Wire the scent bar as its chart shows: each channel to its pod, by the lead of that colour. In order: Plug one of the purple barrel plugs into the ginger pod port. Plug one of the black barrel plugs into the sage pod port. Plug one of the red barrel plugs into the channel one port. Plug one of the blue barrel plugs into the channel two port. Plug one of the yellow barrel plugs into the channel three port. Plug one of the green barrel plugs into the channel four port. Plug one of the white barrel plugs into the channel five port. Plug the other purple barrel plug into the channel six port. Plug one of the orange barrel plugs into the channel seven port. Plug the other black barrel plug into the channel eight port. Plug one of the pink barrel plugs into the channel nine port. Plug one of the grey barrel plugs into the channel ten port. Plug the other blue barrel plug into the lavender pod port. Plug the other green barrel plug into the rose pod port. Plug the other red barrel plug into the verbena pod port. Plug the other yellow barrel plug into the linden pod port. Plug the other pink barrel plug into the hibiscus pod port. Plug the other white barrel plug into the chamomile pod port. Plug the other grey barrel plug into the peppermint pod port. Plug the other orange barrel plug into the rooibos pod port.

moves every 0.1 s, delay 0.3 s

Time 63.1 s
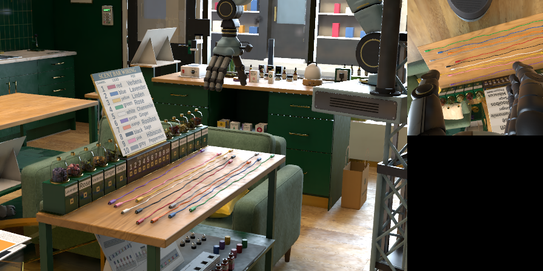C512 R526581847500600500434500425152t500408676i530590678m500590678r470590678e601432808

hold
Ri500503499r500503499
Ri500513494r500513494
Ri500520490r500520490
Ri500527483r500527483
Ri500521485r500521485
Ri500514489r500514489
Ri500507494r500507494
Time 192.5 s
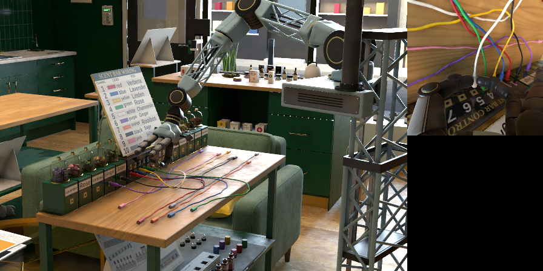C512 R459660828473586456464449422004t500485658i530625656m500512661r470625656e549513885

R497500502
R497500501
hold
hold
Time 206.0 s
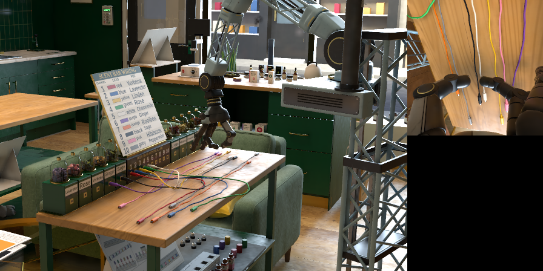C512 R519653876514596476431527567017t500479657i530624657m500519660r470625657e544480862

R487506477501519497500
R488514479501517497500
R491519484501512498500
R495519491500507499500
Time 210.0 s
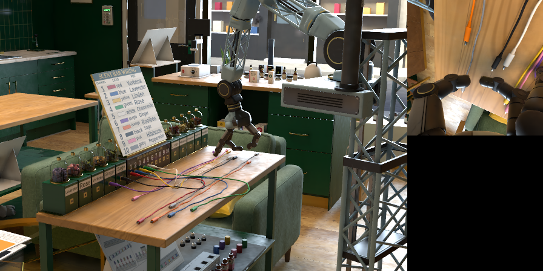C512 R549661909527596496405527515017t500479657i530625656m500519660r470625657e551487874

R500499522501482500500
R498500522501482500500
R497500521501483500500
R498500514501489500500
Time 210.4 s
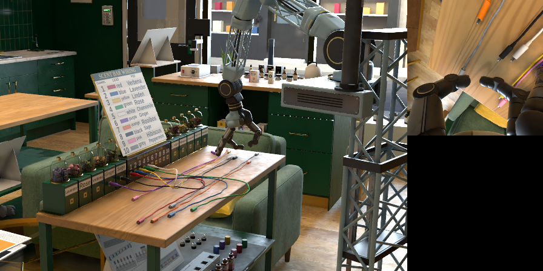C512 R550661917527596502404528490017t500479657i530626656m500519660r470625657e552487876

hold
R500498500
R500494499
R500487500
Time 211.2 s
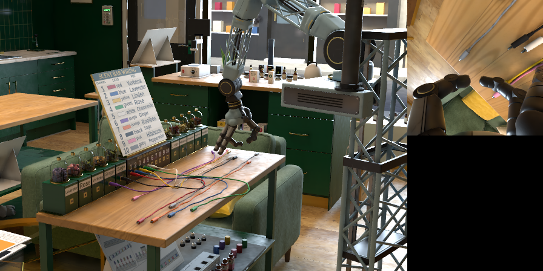C512 R549659924526596508408528472017t500479657i530625657m500519660r470625657e553486877

hold
hold
R494492498500498502500t500499500m500502500
R486484497500495504500
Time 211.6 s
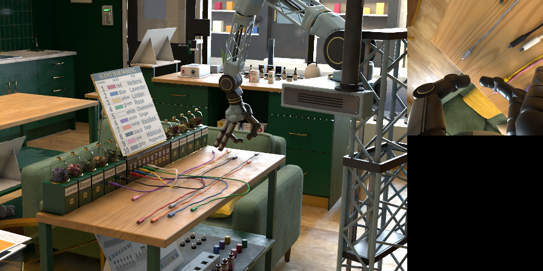C512 R549655925526596508408528473017t500479657i530625657m500519660r470625657e555484876

R479478496501491508500m500501500
R476479495501488511500
R472484495501486513500
R470490495501486514500
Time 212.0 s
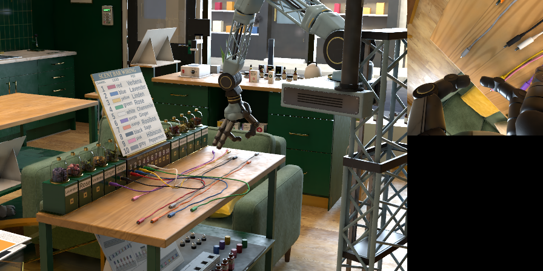C512 R546653924524597509408525470019t500478657i530625657m500520660r470625657e556481875

R468498494500486514500
R468504494499487514500
R470511495498487513500
R472515495498489512500
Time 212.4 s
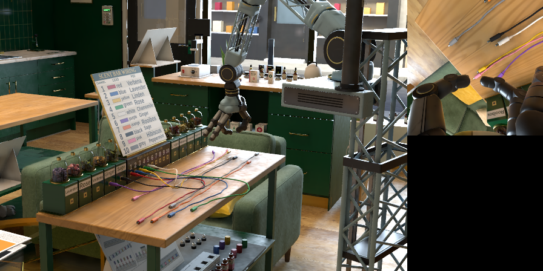C512 R533646922503599514413509452020t500478657i530625657m500521660r470625657e565472875

R477516496499493508500
R483514497499497504500
R490508498
R497504499
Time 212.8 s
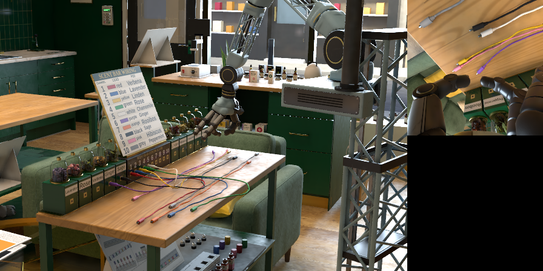C512 R521650919485598511422495438020t500478657i530625657m500521660r470625657e571478883

hold
R500500500
hold
hold
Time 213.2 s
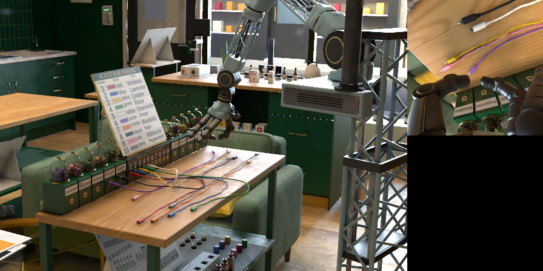C512 R517653919483598510423493437020t500478657i530625657m500521660r470625657e570480884

R506500495500507498500
R511499491501514496500
R513499489501518494500
R512499490500519493500
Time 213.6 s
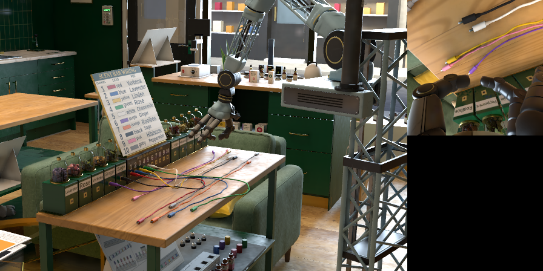C512 R517653919483598510422493437020t500478657i530625657m500521660r470625657e569480883

R513500492500520493500
R513499492500520493500
R512499490499519493500
R512499491498519493500
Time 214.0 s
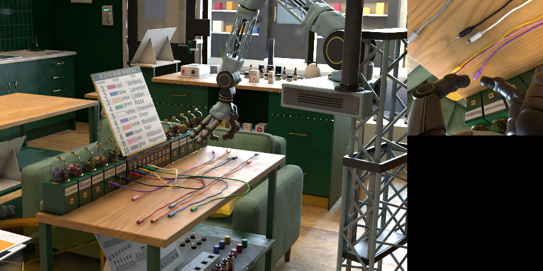C512 R523653915494599513409500458020t500478657i530625657m500521660r470625657e557477873

R513500492498519493500
R513500492498519494500
R512500491497519494500
R513500491496519494500
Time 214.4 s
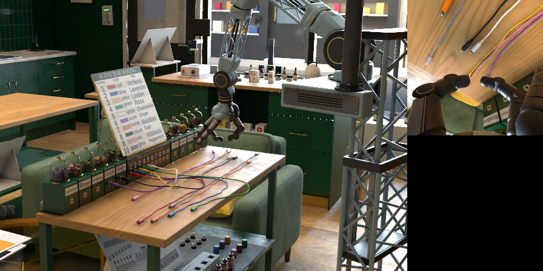C512 R527653912504599512402507481020t500478657i530625657m500521660r470625657e552477868

R513501492496519494500
R513501492496519495500
R512503492496519495500
R513506493495518495500
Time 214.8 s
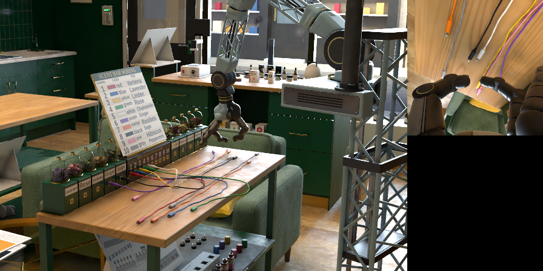C512 R534653908516599504402516510020t500478657i530625657m500521660r470625657e548478866

R512511494495518496500
R510515495495517497500
R507517495497511498500
R504517497498505499500
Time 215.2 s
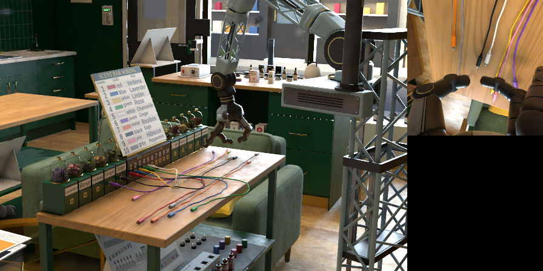C512 R539654905523597494409524534020t500478657i530625657m500521660r470625657e548482868

R501511499
R502504501500499500500
R504501506500492499500r500498502
R507500511500486499500r500498502
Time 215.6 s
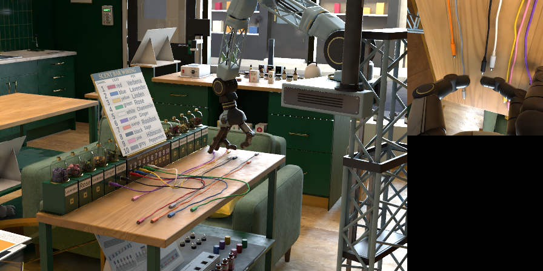C512 R541661903524596487415527546020t500478657i530625657m500521660r470626655e548487872

R509500514499483499500
R512500515500484500500
R512500515500484500500
R512500515500484500500
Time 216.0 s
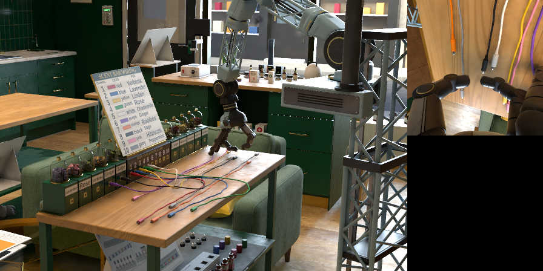C512 R543661905525596490411527538020t500478657i530625657m500521660r470625657e548488872

R510499516500484499500
R510500517501484499500
R508500517501484500500
R507500515501485500500
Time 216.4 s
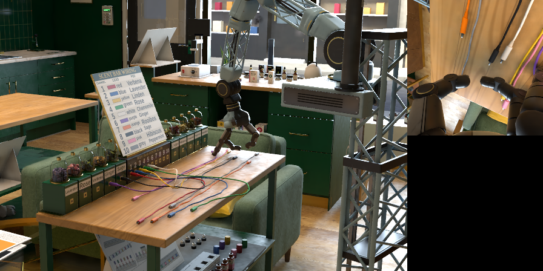C512 R547661911527596495405527516020t500478657i530625657m500521660r470624657e550488875

R504499510500490500500
hold
R500497500
R501494500
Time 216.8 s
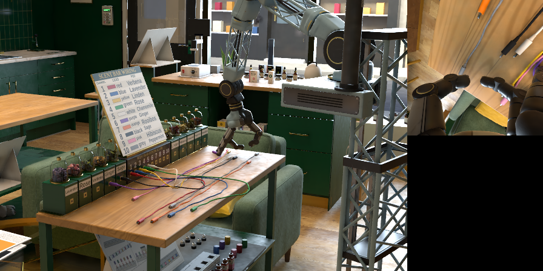C512 R551661919527596502404527493020t500478657i530625657m500521660r470624657e552488876

R501488500
R500484500
R500488500
R500495500
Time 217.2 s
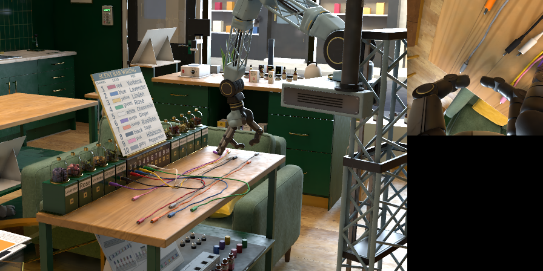C512 R551660919527596502404527492020t500478657i530625657m500521660r470624657e552487876

hold
R500500500
hold
R496495500501498501500
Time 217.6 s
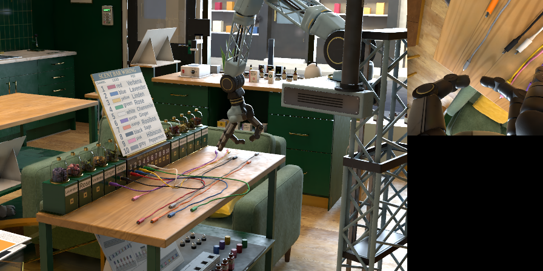C512 R551656919527596502404527492020t500478657i530625657m500521660r470624657e554483875

R490487500502495503500
R484481499502491505500
R481480499502487508500
R478483500503484509500
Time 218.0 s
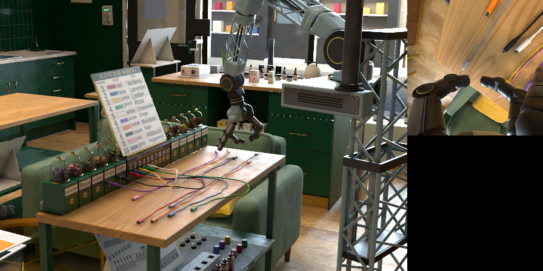C512 R549654919526597504404526489020t500478657i530625657m500521660r470624657e554481873

R476487501503483510500
R474492500502483510500
R473496501501483511500
R473500501500482511500
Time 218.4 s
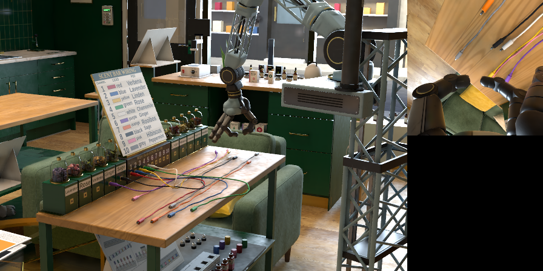C512 R542647919515598511405517473020t500478657i530625657m500521660r470624657e557475871

R474504501500483511500
R474508502500483511500
R474512502499484510500
R476514502499487508500
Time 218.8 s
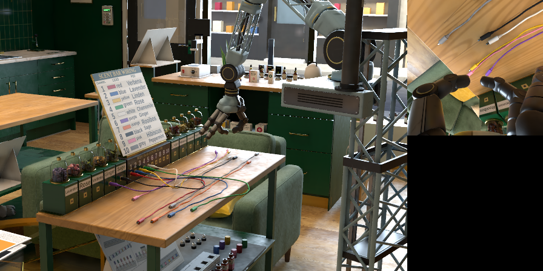C512 R530646919498599513413504451020t500478657i530625657m500521660r470624657e564472874

R479514501499493505500
R485511500
R492506500
R499502500500500501500
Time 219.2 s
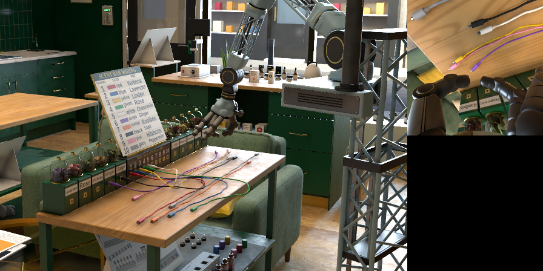C512 R520651920484598510425495434020t500478657i530625657m500521660r470624657e571477883

hold
hold
R499511501500499500500t500498500m500502500
R499522503500498500500t500495500m500504500
